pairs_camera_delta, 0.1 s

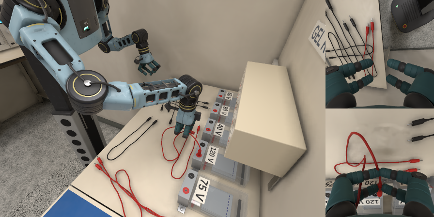R 93 100 674, 3 78 63, 46 -57 69, 0, tips 19 -4 106, 19 6 107, -19 10 107, -19 -10 106. L -71 -198 964, 22 83 52, -81 -14 57, 24, tips 19 20 109, 19 -20 109, -19 -20 109, -19 21 109. Base. Camera 580, -2 -78 -63

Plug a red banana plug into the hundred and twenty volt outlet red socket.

R: position x=-13 y=-38 z=-63 rotation rx=+0.1 ry=-1.1 rz=+0.2 thumb thumb_x=+0 thumb_y=+13 thumb_z=-12 index index_x=+0 index_y=-20 index_z=-22 middle middle_x=+0 middle_y=-22 middle_z=-22 ring ring_x=+0 ring_y=+22 ring_z=-23 | L: position x=+0 y=+0 z=+0 thumb thumb_x=+0 thumb_y=+0 thumb_z=+0 index index_x=+0 index_y=+0 index_z=+0 middle middle_x=+0 middle_y=+0 middle_z=+0 ring ring_x=+0 ring_y=+0 ring_z=+0 | base forward=+0 left=+0 turn_left=+0.0
